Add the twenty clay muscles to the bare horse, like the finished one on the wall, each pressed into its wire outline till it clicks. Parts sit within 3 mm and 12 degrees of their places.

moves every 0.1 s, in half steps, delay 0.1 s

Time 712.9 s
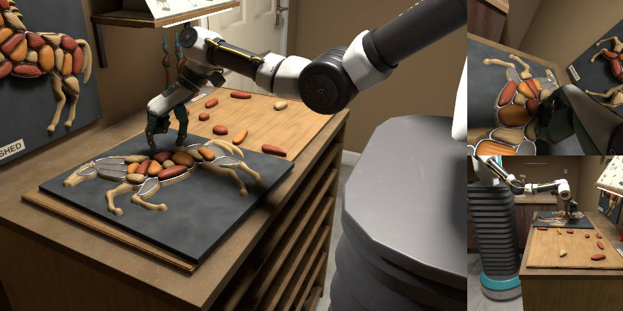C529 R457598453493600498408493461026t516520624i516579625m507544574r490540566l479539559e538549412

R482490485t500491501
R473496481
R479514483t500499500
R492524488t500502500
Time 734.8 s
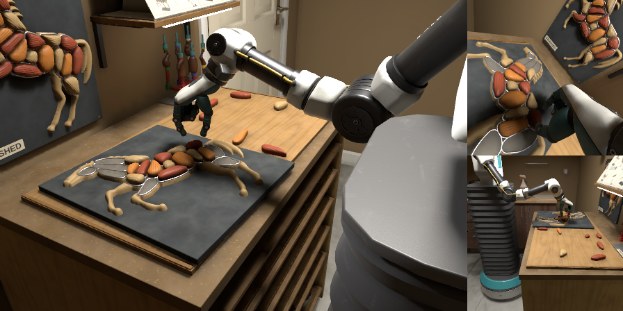C529 R472595461500600500401500510019t515523624i515571625m507543572r491540565l479539559e553561408

R554488538500522500500m500500502
R572488553500530500500
R581492561500536500500
R579500561502534501500
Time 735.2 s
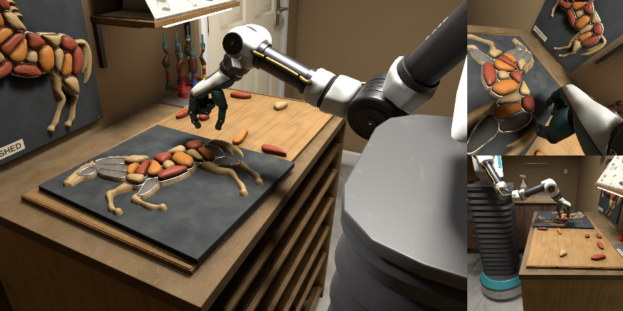C529 R482593469500600500403500525020t515522624i515572625m506543574r491540566l478539560e561562412

R573516554500532500500
R565528549500528500500
R554534538500524500500
R540530529502518501500
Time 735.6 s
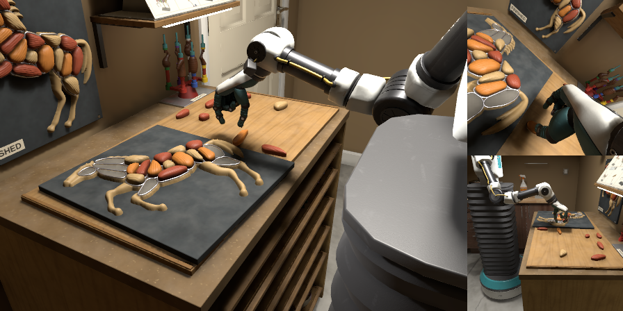C529 R495597480500600500410500544021t515522624i515572625m507543574r491540566l478539560e574562417

R526522516502512501500
R513514510
R506506502501502498500
hold
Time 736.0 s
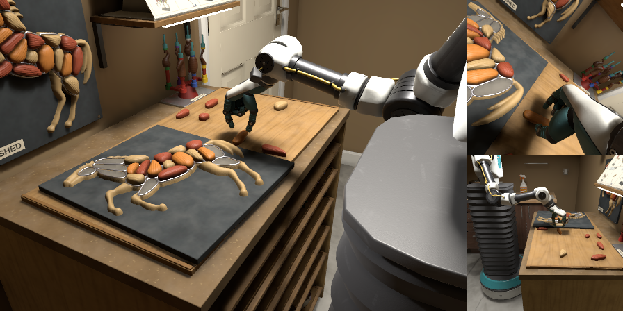C529 R500602483500600500414500550021t515522624i515572625m507543574r491540566l478539560e579562417

hold
hold
R501506498
R500514500
R498524499
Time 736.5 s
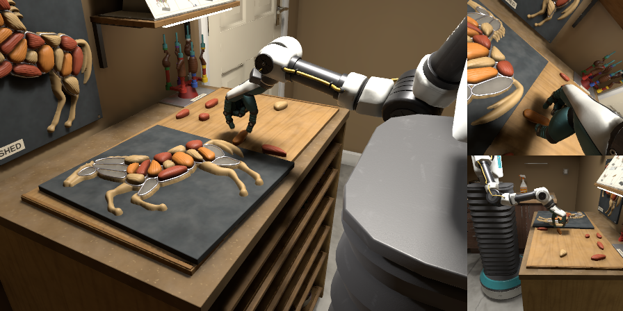C529 R500602484500600500414500551021t515522624i515572625m507543574r491540566l478539560e579562417

R499524497
R500522496
R501514496
R501506498
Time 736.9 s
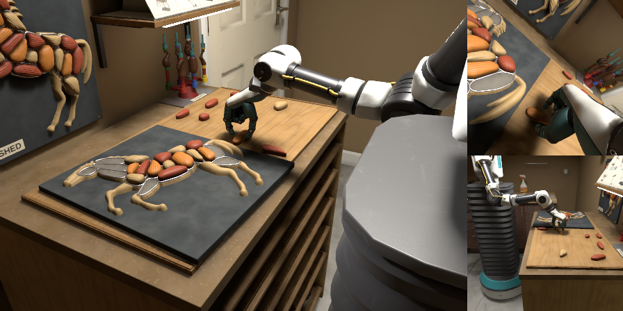C529 R500607484500600500414500551021t515522624i515572625m507543574r491540566l478539560e578563416

hold
hold
hold
Rt500506500i500494500
Rt500502500i500497500
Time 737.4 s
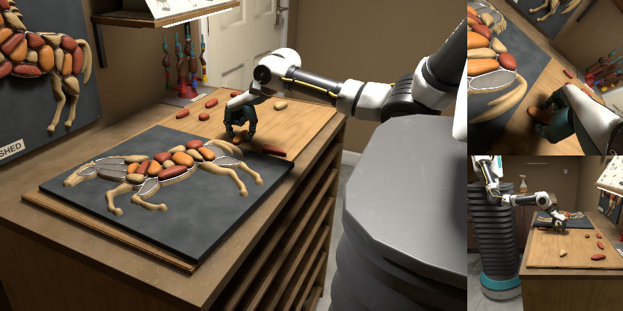C529 R500609484500600500414500551020t515522624i515572625m507543574r491540566l478539560e577563416

Rt500506499i500494499m500500499r499501499l500501499
Rt500504500i500495500m500501500r499500500l501500500
hold
Rt500502500i500496500r500500501
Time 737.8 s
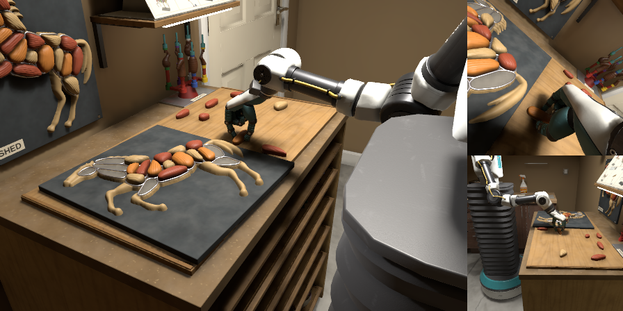C529 R500609484500600500414500551011t515528624i515565625m507544573r490540566l479539560e577563416

Rt500504500i500496500
Rt500502499i500496499
Rt500506498i501493498m500500498r500500498l500501498
Rt501510497i502489496m500500497r500500497l500500497
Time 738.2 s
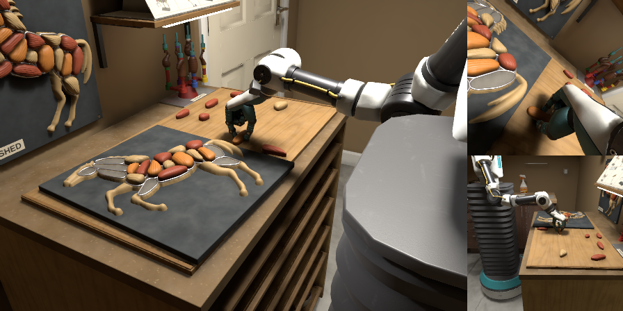C529 R500609484500600500414500551009t515529624i515563626m507544574r490540566l479539560e577563416

R501494498t501511497m500500497r500500497l501500497
R499484497m500500497r500500497l501500497
R500470496t501511497m500500497r500500497
R500454496m500500497r500500497l500500498
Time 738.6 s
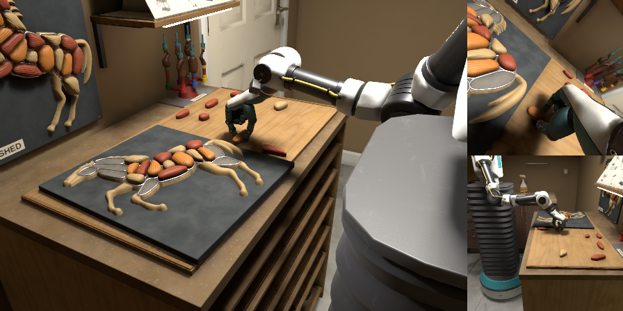C529 R500607484500600500414500551008t515530624i516562625m507544570r490540562l479539556e577563416

R501444496m500500497r500500497l500500498
R501444498
R501450498m500500497r500501497l500501498
R501462498
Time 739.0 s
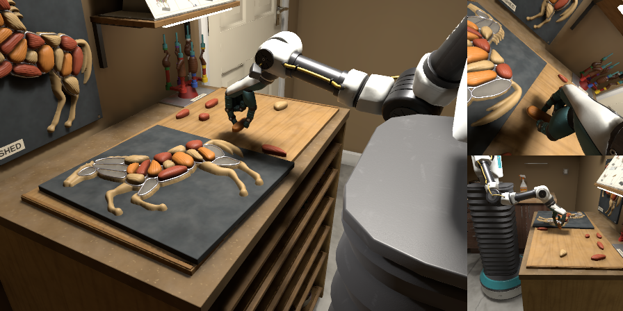C529 R500598484500600500414500551008t515530624i516562625m507544567r490540559l479539554e579562418

R499474497m500500497l500501498
hold
R501492498m500501498r500501499l500501499
hold
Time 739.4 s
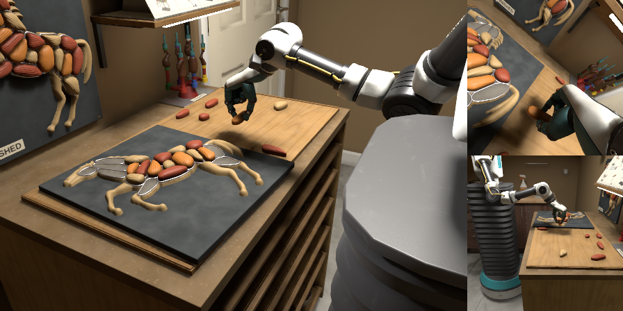C529 R500594484500600500414500551008t515530624i516562625m507544563r490541557l478541552e579560419

hold
Rr499502499
B500499502
B498495510
B497490521
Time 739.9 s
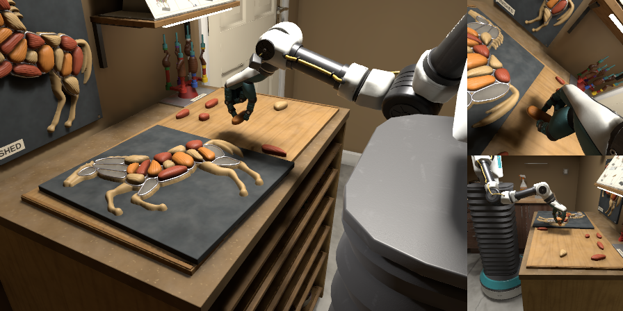C529 R500594484500600500414500550008t515530624i516562625m507545563r490543556l478541551e579560420

B495484533
B494479543
B492473554
R501496498 B491469562
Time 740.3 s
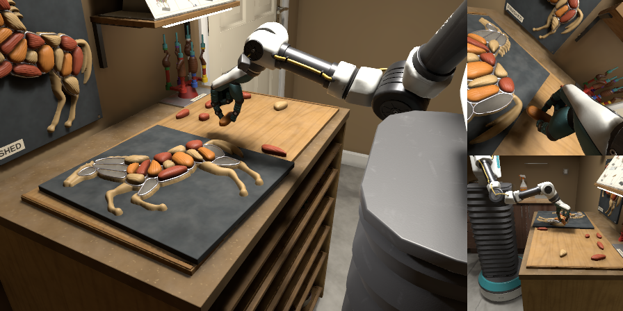C529 R490594481500600500409500541008t515530624i516562625m507545563r490543556l478541551e576560425

B490466570
B490463576
B490461580
B489459583
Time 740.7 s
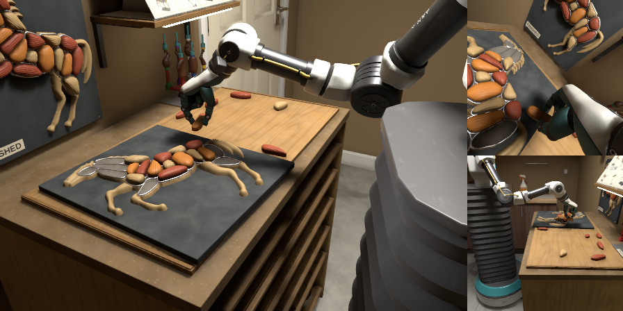C529 R471594474500600500403500522008t515530624i516562625m507545563r490543556l478541551e567560436

B489460584
B489460583
B490460581
B490462578
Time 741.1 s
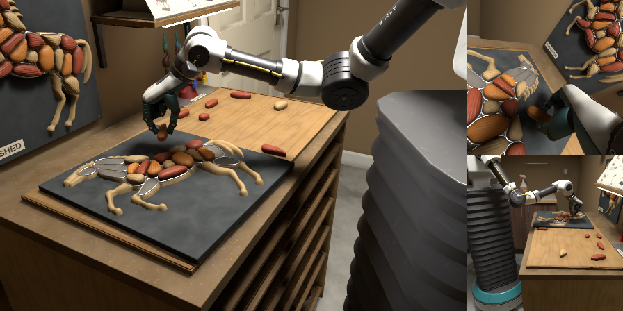C529 R451594461500600500400500499008t515530624i516562625m507545563r490543556l478541551e553560446

B491465573
B491469565
B492472556
B493477546
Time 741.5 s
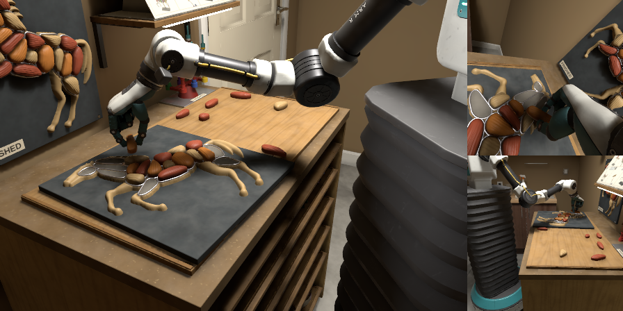C529 R436594446500600500402500479008t515530624i516562625m507545563r490543556l478541551e539560452

B494482537
B496488526
B498494514
hold
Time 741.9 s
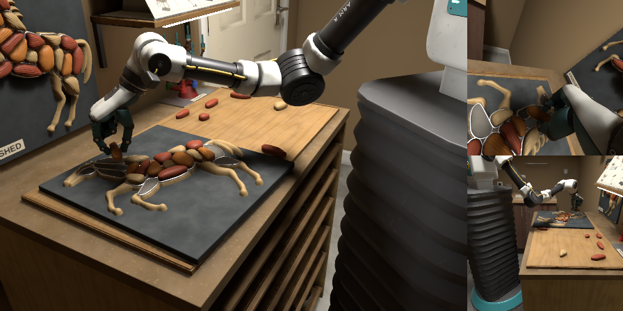C529 R431594438500600500405500469008t515530624i516562625m507545563r490543556l478541551e532561454

hold
hold
hold
hold
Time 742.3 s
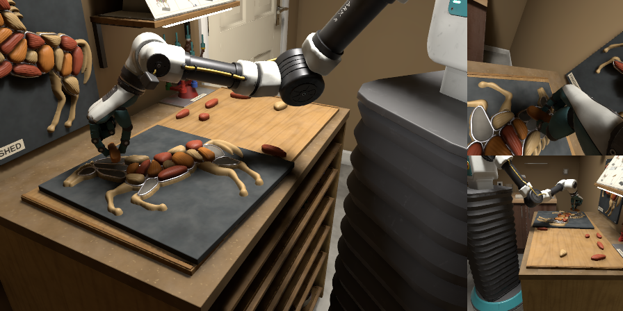C529 R430594437500600501405500469008t515530624i516562625m507545563r490543556l478541551e531561454

R502496501500494500500
R501494498500486500500
R501494498500480500500
R500494500500478500500
